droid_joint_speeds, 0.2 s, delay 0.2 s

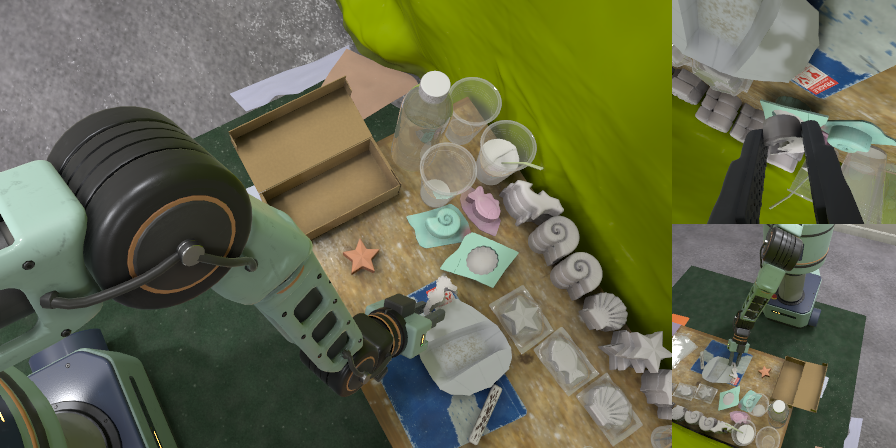R joints -10 103 -24 77 -5 -46 -12, 652 -84 74, 74 -2 -67, -44 74 -51, 23. Torso joints 28. Camera 462 -106 903, 14 25 -96, 88 -48 0

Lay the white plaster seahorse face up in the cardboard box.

[-0.83, 0.22, -0.51, 0.12, 0.45, 0.09, -1.04, 0.75, 0.000]
